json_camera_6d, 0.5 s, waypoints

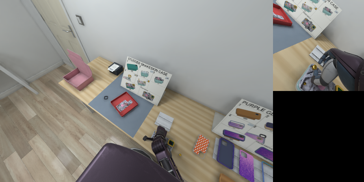R 145 290 676, -1 52 85, 47 -75 47, 13, tips 15 20 91, 14 56 92, 6 37 55, -8 34 49, -18 34 44. Base. Camera 771, 0 -60 -80
{"arm": {"position": [0.145, 0.290, 0.676], "rotation": [-0.884, -0.405, 0.235, 0.468, -0.750, 0.468], "gripper": 0.013, "thumb": [0.015, 0.020, 0.091], "index": [0.014, 0.056, 0.092], "middle": [0.006, 0.037, 0.055], "ring": [-0.008, 0.034, 0.049], "little": [-0.018, 0.034, 0.044]}, "base": [0.000, 0.000, 0.000]}

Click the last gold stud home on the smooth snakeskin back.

{"arm": {"position": [0.225, 0.341, 0.626], "rotation": [-0.981, -0.180, 0.071, 0.189, -0.818, 0.543], "gripper": 0.013, "thumb": [0.014, 0.021, 0.090], "index": [0.014, 0.058, 0.091], "middle": [0.005, 0.037, 0.062], "ring": [-0.008, 0.034, 0.053], "little": [-0.017, 0.033, 0.049]}, "base": [0.000, 0.000, 0.000]}
